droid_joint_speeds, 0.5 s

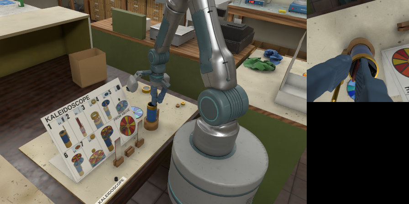R joints 16 27 131 2 22 6, 417 -104 174, 0 1 -100, 39 92 1, 12. Torso joints 265. Camera -224 640 849, 54 -62 -57, -73 -68 5

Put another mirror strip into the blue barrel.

[-0.01, 0.00, 0.00, 0.00, 0.00, 0.01, 0.87, 0.000]
